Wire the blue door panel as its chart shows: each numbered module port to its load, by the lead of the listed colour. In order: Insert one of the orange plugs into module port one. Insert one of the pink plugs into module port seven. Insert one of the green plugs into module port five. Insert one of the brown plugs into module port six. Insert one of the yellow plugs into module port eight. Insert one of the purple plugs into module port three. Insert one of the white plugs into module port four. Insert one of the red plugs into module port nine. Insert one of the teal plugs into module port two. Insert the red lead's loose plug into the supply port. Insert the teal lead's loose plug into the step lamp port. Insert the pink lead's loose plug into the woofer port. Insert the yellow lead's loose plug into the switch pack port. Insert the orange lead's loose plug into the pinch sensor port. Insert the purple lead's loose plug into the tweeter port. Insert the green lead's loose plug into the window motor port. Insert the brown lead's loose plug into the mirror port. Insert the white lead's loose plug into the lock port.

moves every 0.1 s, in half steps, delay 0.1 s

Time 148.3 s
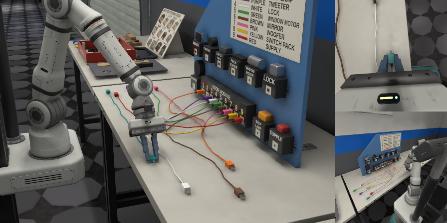C520 R487658548516586451405500469017e417541601

R501480504500494500500
R505462511500488500500
R513452536500478500500
R525454564500468500500
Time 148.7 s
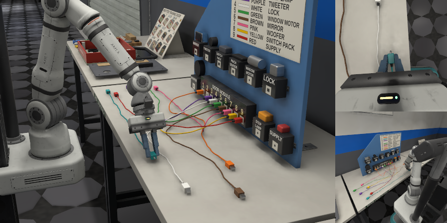C520 R488652550519586452407500463017e411539604

R532466589500464500500
R535478602500464500500
R538486608500464500500
R538486608502464499500
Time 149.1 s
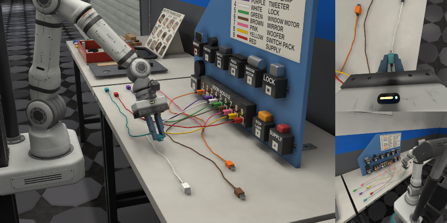C520 R494646566529585457418499443017e406538608

R538486608502462499500
R538484608502462499500
R537484608502462499500
R537484610502464499500
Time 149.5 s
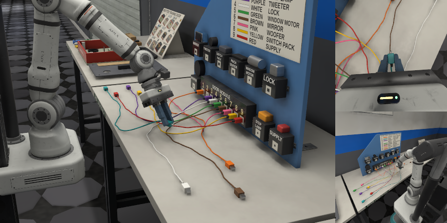C520 R502643589540586467436499423017e403537611

R537484610502464499500
R537486610500462500500
R537486608500462500500
R537486610502462499500
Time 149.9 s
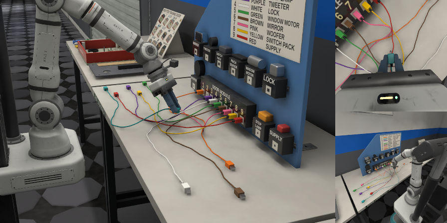C520 R509639613547585479459499409017e405538614

R537484610502464499500
R535484611502464499500
R535486611500462500500
R537486608500462500500
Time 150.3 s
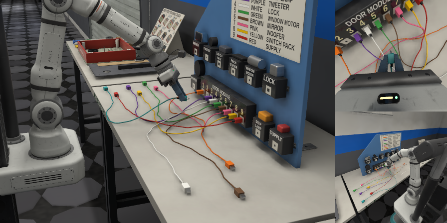C520 R517636636551586492485500401017e410539617

R537492604502464499500
R537504596502464499500
R539526577500466500500
R539544556500470500500
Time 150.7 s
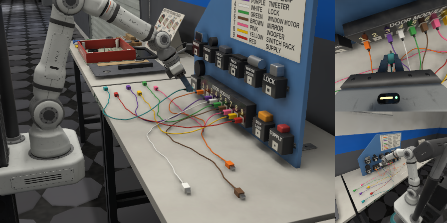C520 R525635661551586508516500401017e421542624

R533548533502478499500
R522538515502486499500
R509522504500492500500
hold
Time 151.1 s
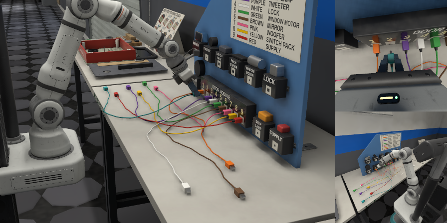C520 R531644667549586515530500405017e429545627

hold
hold
hold
R515500502
R530500505499500498500
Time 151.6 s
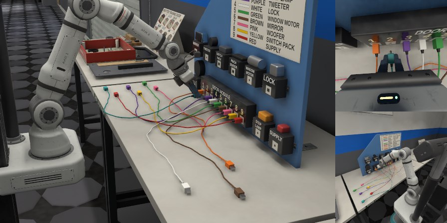C520 R531644667549586515531500405017e430546628

R531502506
R522500507
R518498506
R516500506
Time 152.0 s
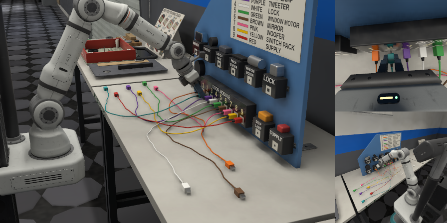C520 R537644668550586515530499405017e434548629

R518500506
R518500506
R518500506
R514500505
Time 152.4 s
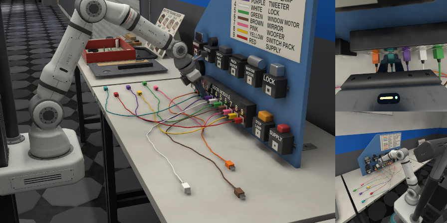C520 R539644669549586515530499405017e435549629

R509500504
R505500503
R500500500
R498500499
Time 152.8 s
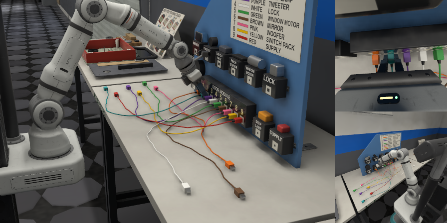C520 R539644669549586515530499405017e435549629

hold
hold
R498500499498500501513
hold
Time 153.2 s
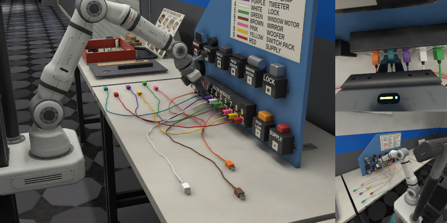C520 R539644669550585515531499405017e434548629

hold
hold
R494490502500498500500
R487472499500492500500
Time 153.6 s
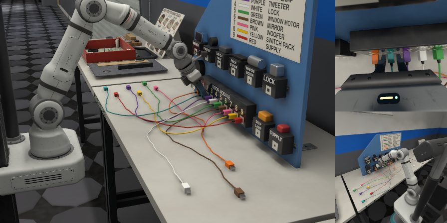C520 R538644669550586515531499405030e434548629

R473452499502484499500
R457438501500474500500
R443440511500468500500
R431452522500464500500
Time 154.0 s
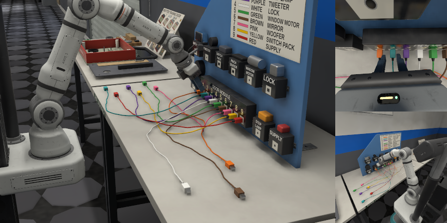C520 R533636669548585521541499409030e427544626

R424474532501462502500
R420492542501462502500
R418506548500464500500
R414512551500464500500
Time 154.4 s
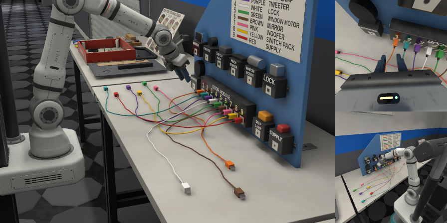C520 R517629675540586533564499423030e416540622

R412514552501462502500
R414516549501462502500
R412516552501462502500
R412516552500462500500
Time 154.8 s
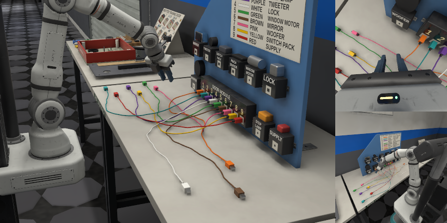C520 R498632686530586542583499444030e408539621

R412516550500464500500
R412516550501464502500
R412516550501462502500
R412516550501462502500
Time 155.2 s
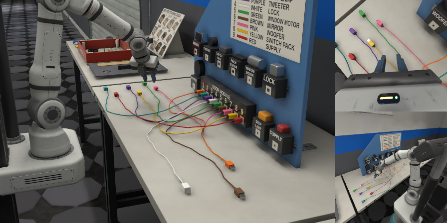C520 R477636698515586549596499472030e403538621

R412516550501462502500
R412516550500462500500
R411518548500464500500
R411516548501464502500
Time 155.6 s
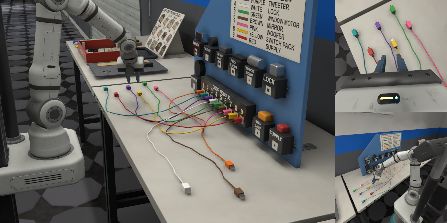C520 R460639707503586551600499496030e402538623

R422524543501464502500
R438538533501466502500
R460544521501472502500
R480542511500480500500
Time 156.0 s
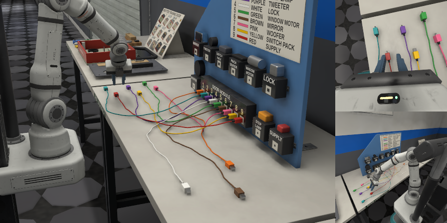C520 R443645715489586550598500522030e404539628

R493532504500488500500
hold
hold
hold
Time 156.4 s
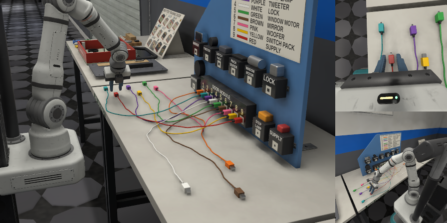C520 R441651717484586549595500532030e407540633

hold
hold
R501514498
R501526496500498500500
R501530498
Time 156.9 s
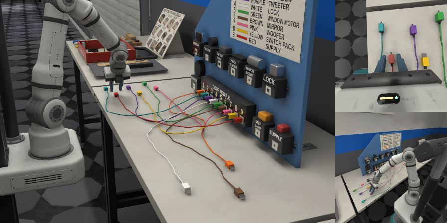C520 R441652717484586549595500532030e407540633

R500524500
R500514500
R500504500
hold
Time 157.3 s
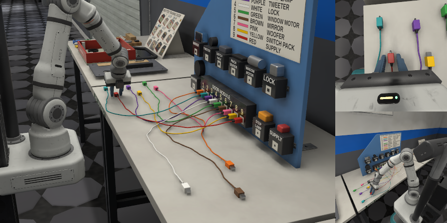C520 R441657716483586549595500532030e410542636

hold
R500500500500500500470
hold
hold
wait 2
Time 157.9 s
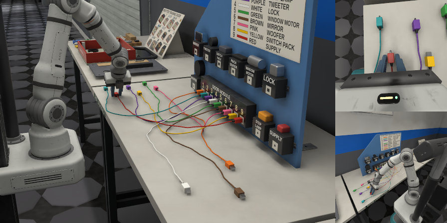C520 R441658716483586549595500532018e410542636

hold
R500496500
R501478498
R506460490500502500500
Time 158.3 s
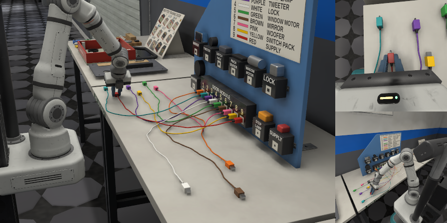C520 R441657716483586549595500532017e410542636

R525454462500510500500
R545460436500516500500
R559474416500522500500
R565488409500524500500
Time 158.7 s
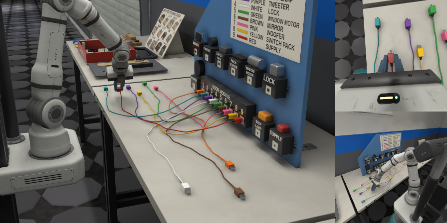C520 R448648707487585550597500524017e404538625

R566492406500524500500
R568494406498524501500
R568492406498526499500
R568494404498526501500
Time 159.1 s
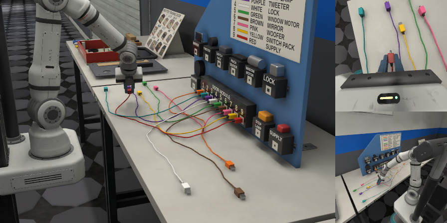C520 R460646689495585552600500509017e403538619

R566494404498524501500
R568494404498524499500
R568492404498526499500
R568492404500526500500
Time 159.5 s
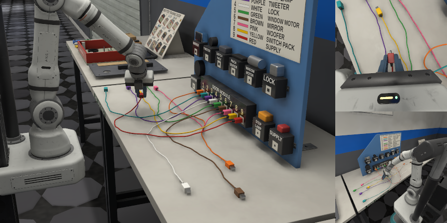C520 R475644669505585552600500490017e402537615

R568492404500526500500
R568494404498524499500
R568494404498524501500
R568492404498526501500
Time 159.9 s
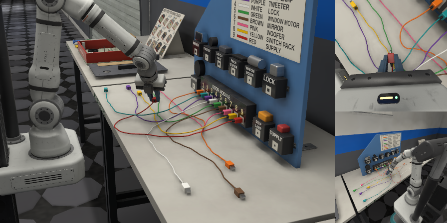C520 R489643649514585550596500472017e406538613

R568492404500526500500
R568492404499526498500
R570494403498526499500
R568492404498524501500
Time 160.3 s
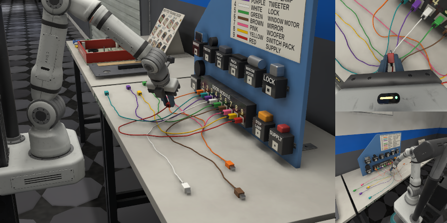C520 R504641628523585547589501455017e413539609

R566492404500524500500
R567492402500526500500
R568492404500526500500
R566492404498526499500
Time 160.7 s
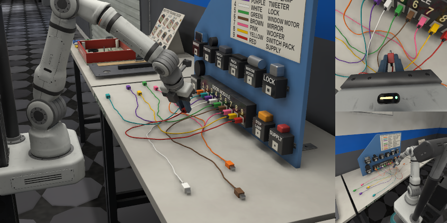C520 R520639605532586541578501437017e425543602

R566492404498524499500
R566492404499524498500
R567492402500526500500
R565492402500526500500
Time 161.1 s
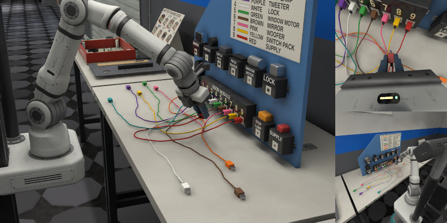C520 R533637587538586535567500426017e432547596

R564492405499524498500
R566492404499524498500
R565490402500526500500
R564492405500526500500
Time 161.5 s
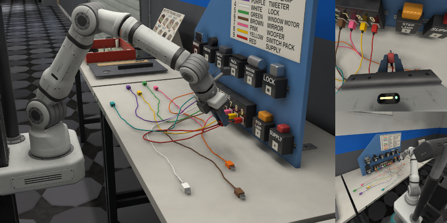C520 R547636566544586528553501415017e442554588

R564496407498524499500
R566506412498524499500
R563528434499518498500
R558548460499512498500
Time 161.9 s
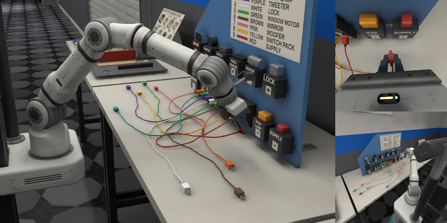C520 R561635546547586519536500407017e453565578

R543550484499508498500
R527540499
R511520503
R504506501
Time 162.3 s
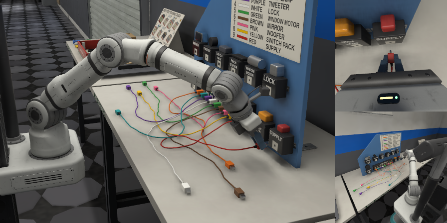C520 R571645541549586516530500405017e461576575

hold
hold
hold
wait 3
R514500505
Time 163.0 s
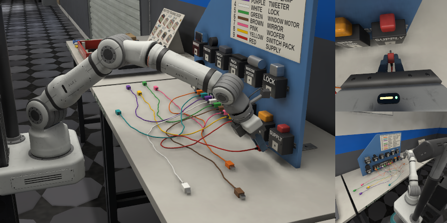C520 R571646541549585516530500405017e462576575

R527500507
R529502507499502498500
R520498505
R516498506
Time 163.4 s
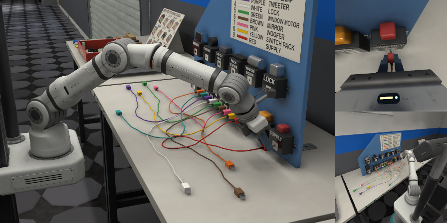C520 R576646543550585515529500404017e464579575

R518500506
R518500506
R518500506
R519500508
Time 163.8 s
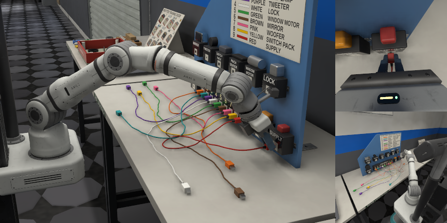C520 R578645543549586515529500404017e467582575

hold
R509500504
R505500503
R501500502
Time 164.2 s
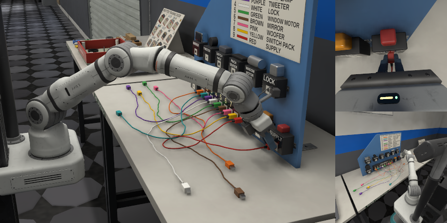C520 R579645543549586515529500404017e467583575

R498500501
R496500499
hold
hold
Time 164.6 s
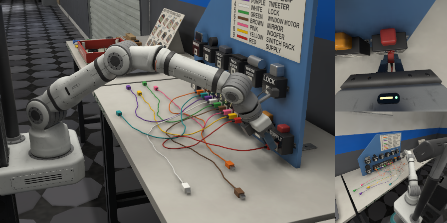C520 R579646543551585515529499404017e466581575

R500498500500500500500
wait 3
R500498500500500500513
hold
hold
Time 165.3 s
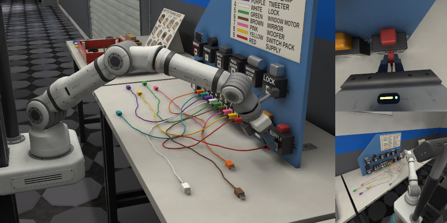C520 R579645543551585515529499404021e466582575

hold
R494494500
R485478500501498502500
R471464510500496500500
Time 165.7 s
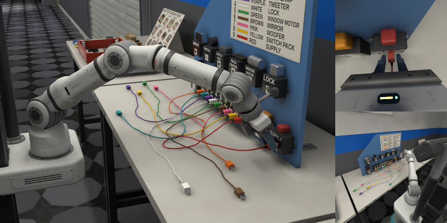C520 R577644543550585515530500405030e465580575

R453464535500490500500
R438472562500484500500
R434486579500480500500
R434498588501480502500
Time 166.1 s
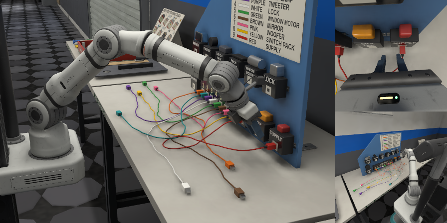C520 R567638552549585519538499407030e458570579

R433502590501478502500
R433502590501478502500
R433502590501478502500
R434502589500478500500
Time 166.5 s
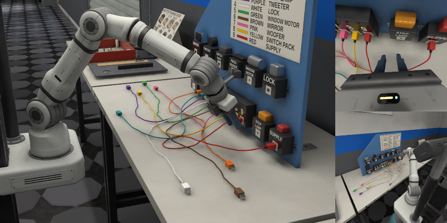C520 R551638574544585528553500415030e444555590

R434502589500478500500
R432502588501478502500
R433502590501478502500
R433502590501478502500
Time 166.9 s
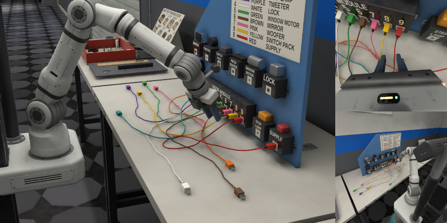C520 R536639593540585534566499425030e433547598

R433502590501478502500
R432502588500478500500
R434502588500478500500
R434500589501478502500
